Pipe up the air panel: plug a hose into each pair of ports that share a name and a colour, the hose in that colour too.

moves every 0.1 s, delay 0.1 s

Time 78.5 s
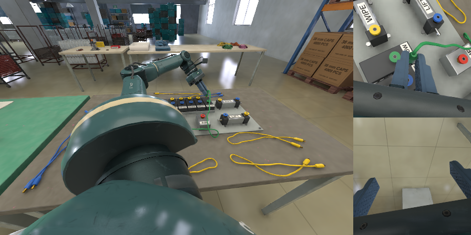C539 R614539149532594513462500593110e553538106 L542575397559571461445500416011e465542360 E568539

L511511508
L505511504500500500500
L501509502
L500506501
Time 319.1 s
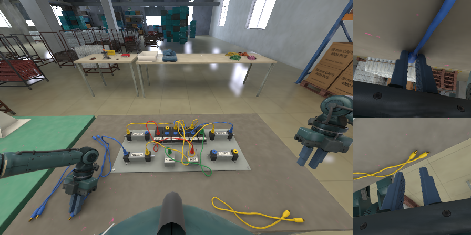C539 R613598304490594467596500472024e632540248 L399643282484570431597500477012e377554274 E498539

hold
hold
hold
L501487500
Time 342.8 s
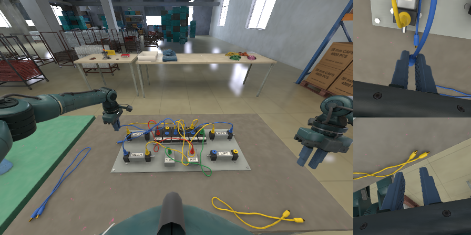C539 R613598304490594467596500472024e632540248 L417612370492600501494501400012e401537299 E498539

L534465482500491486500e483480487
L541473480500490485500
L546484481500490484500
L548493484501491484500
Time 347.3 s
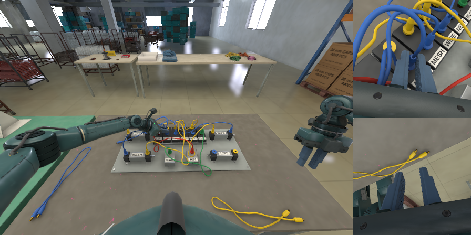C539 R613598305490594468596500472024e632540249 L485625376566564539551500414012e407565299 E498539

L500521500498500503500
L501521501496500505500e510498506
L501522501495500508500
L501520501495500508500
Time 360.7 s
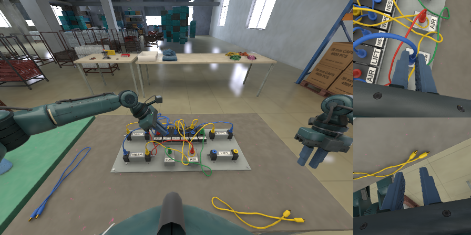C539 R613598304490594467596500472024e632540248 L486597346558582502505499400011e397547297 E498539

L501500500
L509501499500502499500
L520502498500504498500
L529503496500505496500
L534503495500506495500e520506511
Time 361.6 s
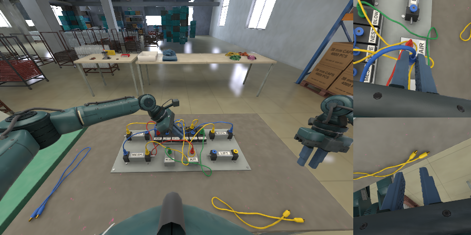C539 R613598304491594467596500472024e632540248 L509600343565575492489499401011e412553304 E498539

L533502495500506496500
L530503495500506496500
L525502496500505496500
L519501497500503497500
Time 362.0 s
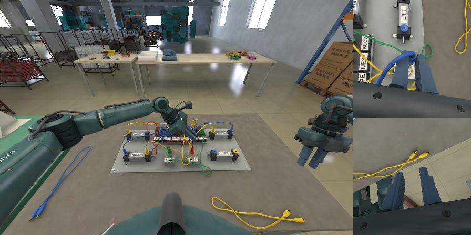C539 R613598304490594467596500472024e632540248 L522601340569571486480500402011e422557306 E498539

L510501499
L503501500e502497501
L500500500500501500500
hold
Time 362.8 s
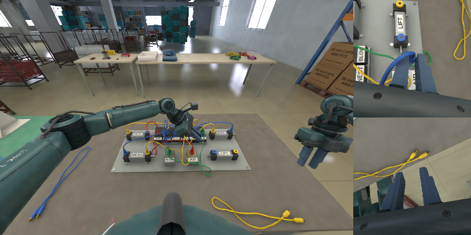C539 R613598304491594467596500472024e632540248 L529602339569570485478500402011e427557307 E498539

L528513490
L526518491
L521520492
L515520494
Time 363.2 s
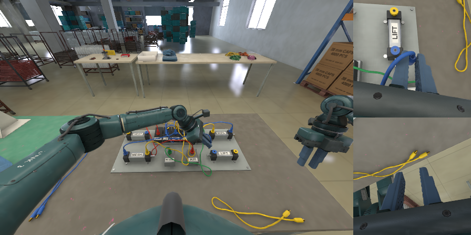C539 R613598304491594467596500472024e632540248 L540609335569570485478500402011e436561307 E498539

L509517496
L505509498
hold
L500500500
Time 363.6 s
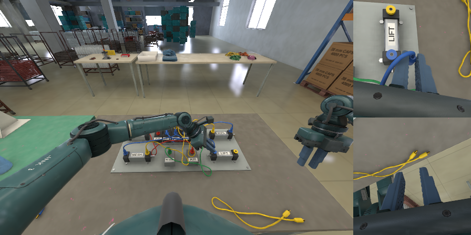C539 R613598304490594467596500472024e632540248 L542614333569570485479500402011e439564307 E498539

hold
L500499501
L502492503
L505485505
L510485511e513489503
L515491517
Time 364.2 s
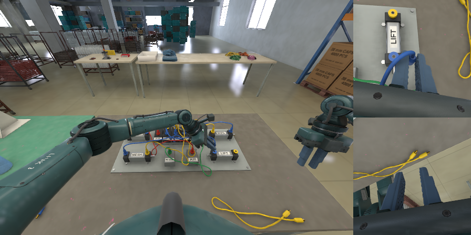C539 R613598304490594467596500472024e632540248 L544610335569570485479500402011e442561308 E498539

L514505517
L510519511
L505524505
L502523502
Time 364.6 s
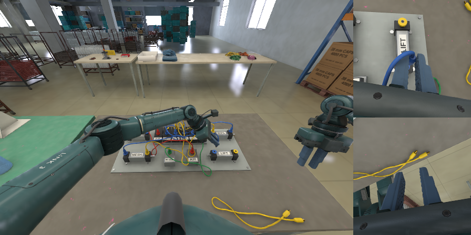C539 R613598304491594467596500472024e632540248 L549614341569570484478500402011e451564306 E498539

L500518501
L500513499
L500509500
L500506500
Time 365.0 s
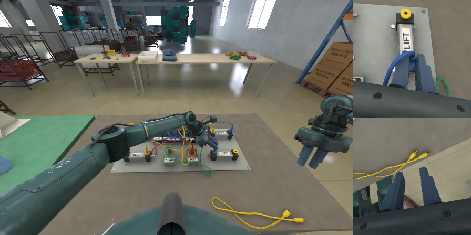C539 R613598304490594467596500472024e632540248 L549621341570570485479500402011e453568304 E498539

L500505500
L500505500
L500510500
L500514500
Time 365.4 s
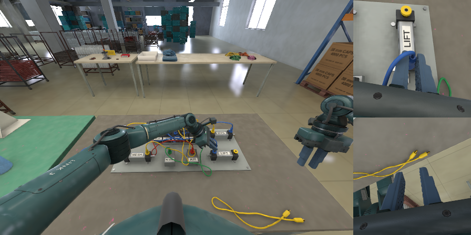C539 R613598305491594468596500472024e632540248 L549622342570570485479500402011e454569304 E498539

L500514500
hold
hold
L500515500
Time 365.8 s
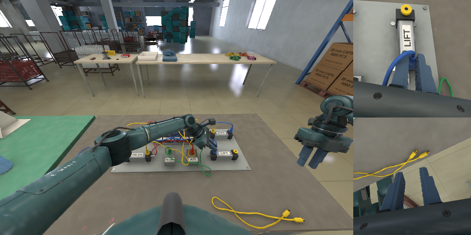C539 R613598305491594468596500472024e632540249 L549623342571569485478500402011e454570304 E498539

L500519500
L500523500
L499525500500500502500
L500521500500500504500
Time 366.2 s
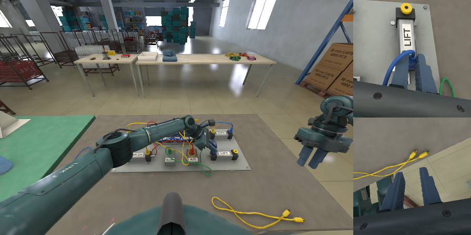C539 R613598305491594468596500472024e633540249 L549625342572568484478500402011e455571303 E498539

L500521500501499507500
L501521500501499510500
L501520501501499510500
L500513501501500505500
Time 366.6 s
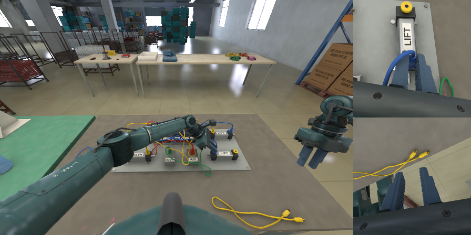C539 R614598305491594468596500472024e633540249 L550625342568572485478500402011e457569304 E498539

L499506501500500499500e495501500
L499501501499499497500e493500501
L499498501
hold
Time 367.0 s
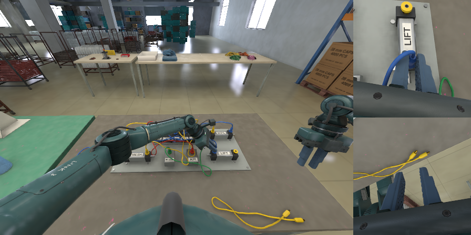C539 R613598304490594467596500472024e632540248 L549625341570570485479499402011e454569304 E498539

hold
L500499500
L500501500500500500513
hold
hold
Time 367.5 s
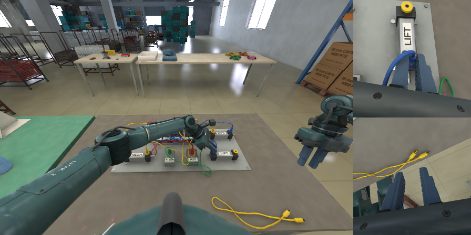C539 R613598305490594467596500472024e632540248 L549625342570570485479500402017e454569304 E498539

hold
hold
L497496501
L495491502
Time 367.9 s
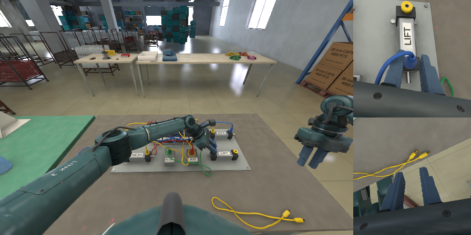C539 R613598304490594467596500472024e632540248 L549625341570570485479499402024e453569304 E498539

L491487503
L486485504501500500510
L480480506
L477476507500500500500
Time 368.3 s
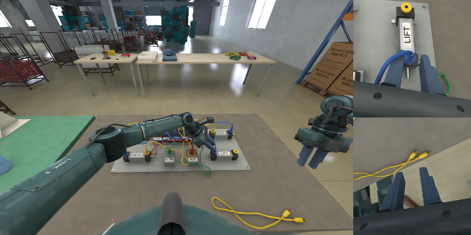C539 R613598304490594467596500472024e632540248 L544619342569570485478500402030e446566306 E498539

L477476507
L480480505
L489488502
hold
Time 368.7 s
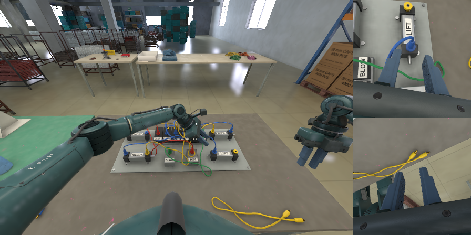C539 R613598304490594467596500472024e632540248 L535610345570570485479500402034e438562307 E498539

L500500500
hold
R500500499500499500497 L498499499
R500502497500495500500 L489493497500504502500
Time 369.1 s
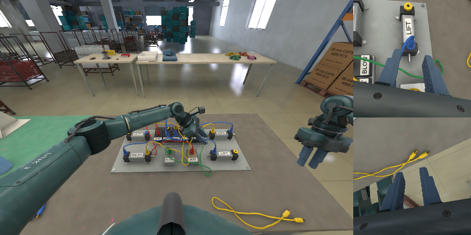C539 R613598304490594467596500472024e632540248 L535610344570570485479500402034e438562307 E498539

R500505495500490500500 L478487494501509504500
R499507493500487500500 L465484490502513505500e477484502
R498508491501484500500 L455484486502514505500e468482500
R498508490501482500500 L450486485501513505500
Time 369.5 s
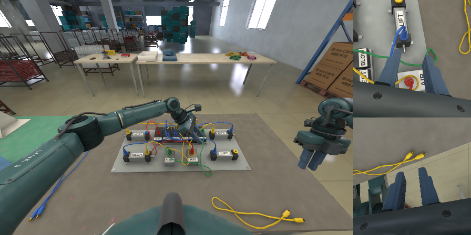C539 R613600302496594467599500488021e632540246 L523604341563575477465501406034e428556308 E498539

R499508489501482500500 L450490485501512505500
R499509489500483500500 L449494485502512505500
R499509490500483500500 L448495484502511504500
R498509490501482500500 L448496484501510504500
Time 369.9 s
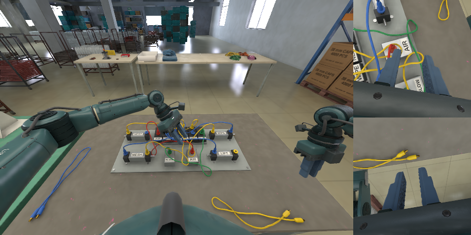C539 R612604297505594467599500515021e633541244 L502600335552580470449501414034e412553304 E498539

R498509489501482500500 L447498484501510504500e466492485
R499508489501483501500 L448499484502510503500e467493483
R499508489500483501500 L448500484502510503500e468494481
R499509489500482500500 L449500485502509503500e469494479
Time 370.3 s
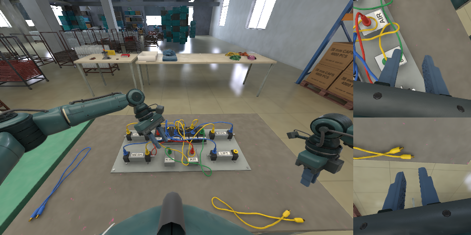C539 R612608293513595471591500541021e633541240 L479599328544583465437501422034e397550296 E498539

R499509490501482500500 L449499485502509503500e471494478
R499508490501483501500 L449499485502509503500e472494476
R498508489500483501500 L448499484502509503500
R498509490500482501500 L449500485502508503500
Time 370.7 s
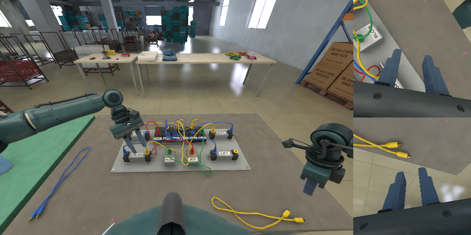C539 R611611288519595476577500564021e633540235 L456599321535586463427500431034e384547286 E498539

R499509491501482500500 L450499485502508502500
R499509490501483500500 L449499485502509502500
R499509490500483501500e499501487 L448499485502509502500e490498484
R499510491500483501500 L449500485502508502500e482492470
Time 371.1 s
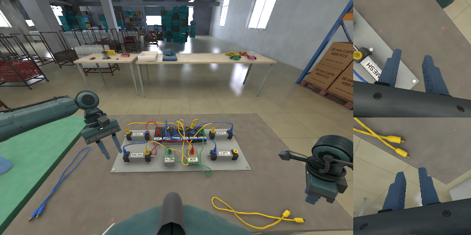C539 R611615284525595483557500582021e633540230 L434598315528588462419500441034e375546273 E498539

R499511492501482501500 L450500484503507502500
R498512491500482501500 L449499484503508502500
R498514491500483501500 L449500485503509502500
R499515493500483501500 L449500486503509502500
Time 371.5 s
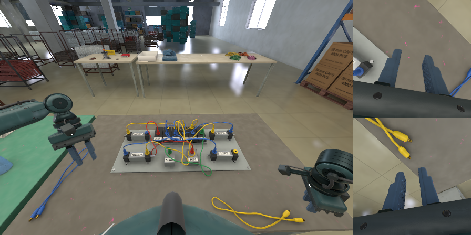C539 R610621280527596490533500594021e633539226 L411598308521591463413500452034e368543259 E498539

R499514493500483501500 L450499486503509502500
R499514494501483500500 L452499486503508502500
R500514494501485500500e500500493 L456499487503508502500
R500513495500487501500 L463499489503507502500
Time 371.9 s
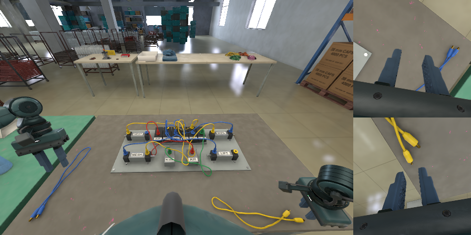C539 R610627277528596498508500600021e632538224 L390598302514593466407500463034e365542247 E498539

R500510497500490501500 L472499492502506501500
R500506498 L485500496
R500502500500499500500 L495501498
hold
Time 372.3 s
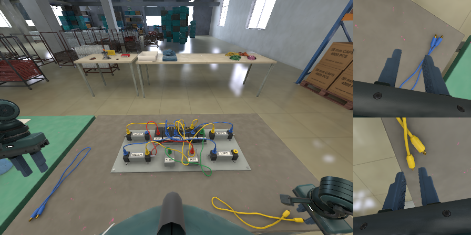C539 R610631276527596501496500600021e632538223 L380598299511594467405500469034e364541243 E498539

R500500500 L500500500
R500500500500500499500
R500502500500500496500
R501504500500500492500
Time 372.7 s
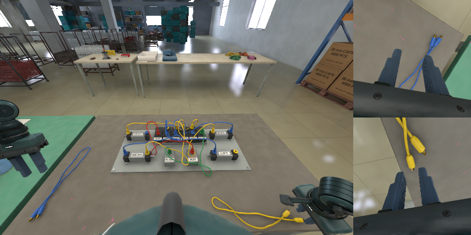C539 R610631276529596501496500600021e632538225 L380598299511594467405500469034e364541243 E498539

R502506499500501488500
R503507499500501485500
R503508500500501484500
R503508500500500484500
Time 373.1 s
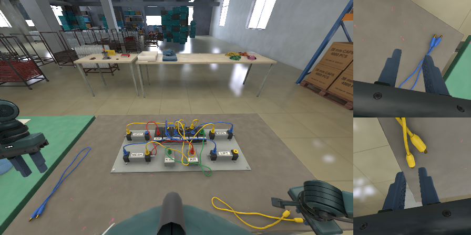C539 R611634276546589501497500600021e633543238 L380598299511594467405500469034e364541243 E498539

R503508500501500484500
R503508499501501484500
R502508500501501487500
R501509500500500490500
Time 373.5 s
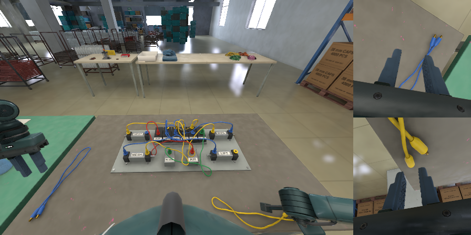C539 R612637276566576501498500600021e630551253 L380598299511594467405500469034e364541243 E498539

R501511500500500494500
R501512500
R502510500
R503507499
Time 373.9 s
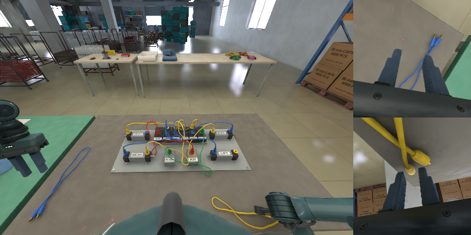C539 R612642276571571501499500600021e628555258 L380598299511594467405500469034e364541243 E498539

hold
hold
R500500500500500500479
hold
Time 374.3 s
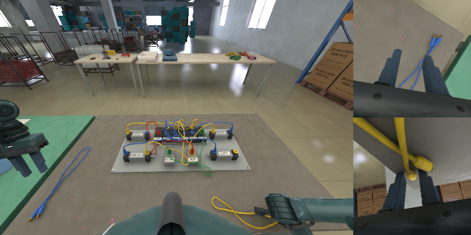C539 R613643275571571501499500600020e628555258 L380598299511594467405500469034e364541243 E498539

hold
hold
hold
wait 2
R500500500500500500510
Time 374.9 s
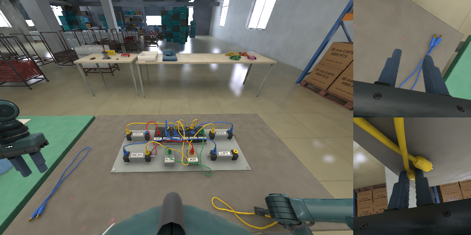C539 R613643275571571501499500600011e628555258 L380598299511594467405500469034e364541243 E498539

R500499500500500500506
R499498500
R497499500
R496500500
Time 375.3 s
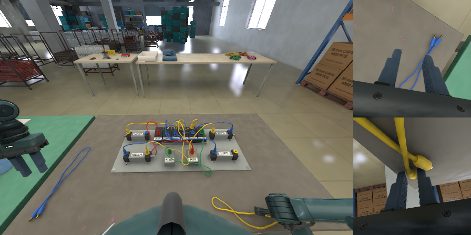C539 R612643275571571501499500600017e628555258 L380598299511594467405500469034e364541243 E498539

hold
R500501500
R500502500
hold
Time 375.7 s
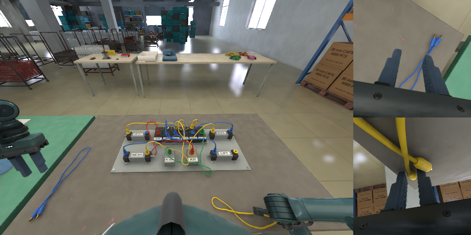C539 R612643275571571501499500600017e628555259 L380598299511594467405500469034e364541243 E498539

hold
R500501499499500500483
hold
hold
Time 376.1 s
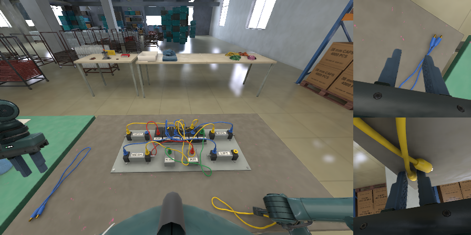C539 R611643275571570501499500600012e628556259 L380598299511594467405500469034e364541243 E498539

hold
hold
hold
R500487500500500501500
R499472501
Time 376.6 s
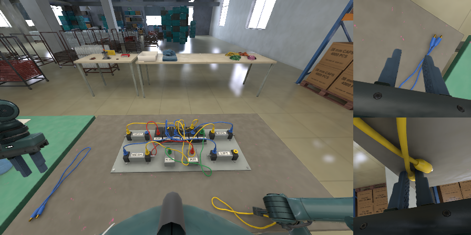C539 R611641275571571501499500600011e628554258 L380598299511594467405500469034e364541243 E498539

R498459504
R497452506
R494449509500503501500
R492450513500505502500
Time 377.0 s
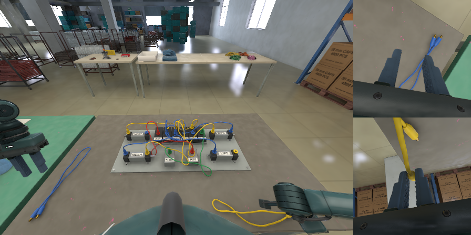C539 R610622278570572500500500600011e632547249 L380598299511594467405500469034e364541243 E498539

R488453520500506504500
R484459526500506507500
R478469534501506511500
R475480539502507515500e495492525
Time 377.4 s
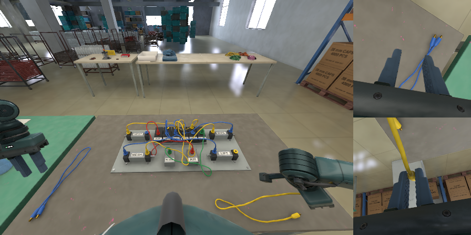C539 R603604289561579494509500600011e631543252 L380598299511594467405500469034e364541243 E498539

R475490540502506517500e494493523
R476497538503505518500e495495518
R478500535503504518500e496497513
R479500533504503519500e497497508
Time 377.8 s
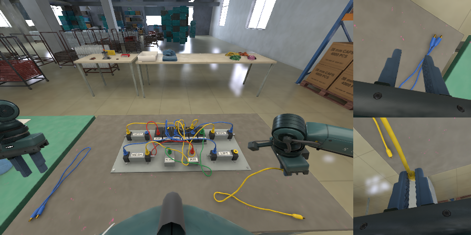C539 R593601305538592493517500599011e629541260 L380598299511594467405500469034e364541243 E498539

R481501529504503519500
R483502526504503518500
R485503524504502518500
R486504522504501519500
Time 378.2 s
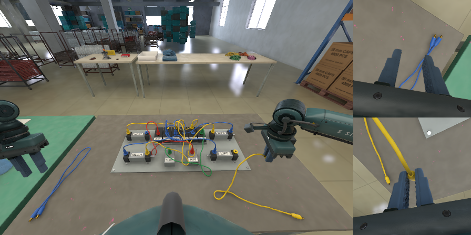C539 R585602317511599497521500598011e629541262 L380598299511594467405500469034e364541243 E498539

R487505520504502519500
R488507518505502518500
R490508516505501518500
R491508514505501519500
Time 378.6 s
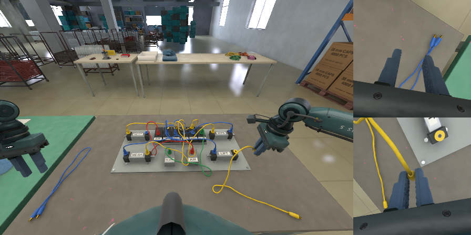C539 R580605325483599504523500597011e629542259 L380598299511594467405500469034e364541243 E498539

R492509512505501519500
R493510510504501518500
R494510508504501518500
R495510507505501518500
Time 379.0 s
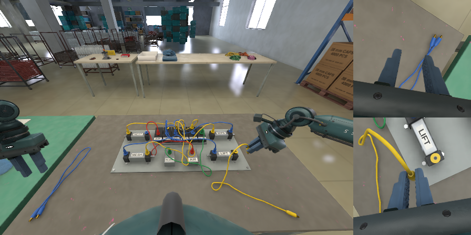C539 R576609329457590510524500597011e630544256 L380598299511594467405500469034e364541243 E498539

R496511506505501518500
R497511504504500516500
R499510503504500513500
R499507502503500511500
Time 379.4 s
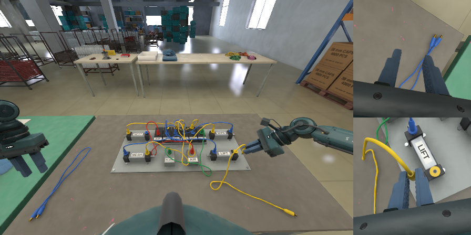C539 R575614331437576516524500597011e630546255 L380598299511594467405500469034e364541243 E498539

R500504501
R500501500500500502500
hold
hold
